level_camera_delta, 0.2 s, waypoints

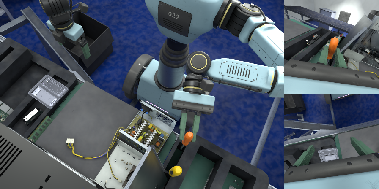R -248 666 527, 0 100 0, 86 0 -51, 110. L 127 615 180, -18 28 -94, -98 1 19, 21. Camera 1633, 0 89 45, 100 0 0

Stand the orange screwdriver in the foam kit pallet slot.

R500500500 L500505501500500500480
